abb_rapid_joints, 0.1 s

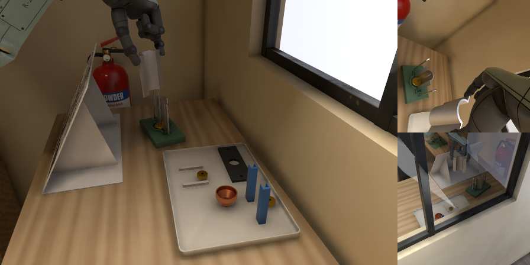R joints -7 20 116 9 -95 -42, 647 96 1104, 26 -25 -93, 69 72 0, 50, tips 19 10 149, 19 104 150, 8 55 76, -13 52 68. Torso joints 764. Camera 590 -630 1289, 21 85 -49, 97 -24 0
MoveAbsJ [-6.7,19.8,115.8,9.4,-94.8,-42.2], vmax, fine, tool0;
g_MoveTo 50.5;
Set_thumb [19.3,9.8,148.5];
Set_index [19.0,104.2,149.7];
Set_middle [7.8,54.5,75.8];
Set_ring [-13.5,51.7,67.5];
Set_torso [763.7];

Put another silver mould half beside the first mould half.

MoveAbsJ [-9.4,19.8,112.3,17.0,-93.7,-50.4], vmax, fine, tool0;
g_MoveTo 35.3;
Set_thumb [20.3,39.8,144.6];
Set_index [21.9,74.0,146.8];
Set_middle [7.8,53.7,76.5];
Set_ring [-13.5,51.2,67.8];
